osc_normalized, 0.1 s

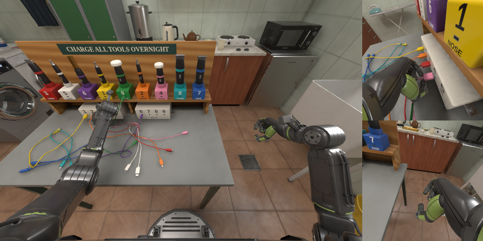R 447 -338 114, 17 42 -89, 96 -28 5, 17, tips 17 25 107, 17 69 107, 6 44 74, -10 40 66, -21 39 60. L 615 450 30, 43 7 -90, 8 -100 -3, 3, tips 17 -34 107, 18 -60 108, 7 -43 70, -10 -40 62, -21 -39 56. Base. Head 0 46. Camera 102 0 556, 70 0 -72, 0 -100 0

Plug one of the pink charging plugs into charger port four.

[0.000, 0.000, 0.000, 0.000, 0.000, 0.000, 0.64, 0.000, 0.000, 0.000, 0.000, 0.000, 0.000, 0.000, 0.000, 0.000, 0.000, 0.000, 0.000, 0.000, 0.000, 0.000, 0.005, -0.004, 0.006, 0.000, 0.000, 0.000, 1.00, 0.000, 0.011, 0.007, -0.001, -0.007, 0.008, 0.000, 0.000, -0.012, 0.000, 0.000, -0.011, 0.000, 0.000, 0.000, 0.000, 0.000, 0.000, 0.000, 0.000]
